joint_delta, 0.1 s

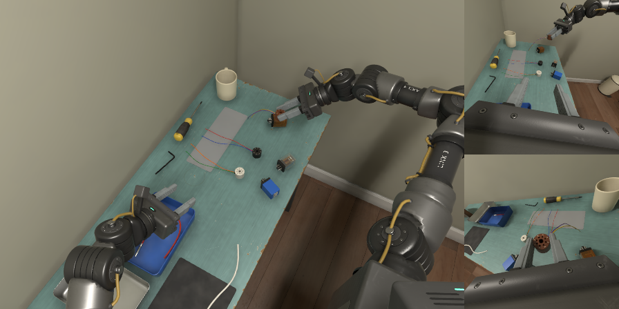R joints 52 103 -69 95 -18 36 -96, 461 -608 174, 71 47 -53, 46 -87 -16, 31. L joints 86 4 -76 73 -45 22 -113, 554 -189 240, -14 -89 -44, -99 16 -2, 52. Torso joints 663. Camera 256 94 1033, 26 -48 -84, -88 -48 0

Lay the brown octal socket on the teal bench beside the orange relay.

R469491481467521494411469 L501499499497500502499500
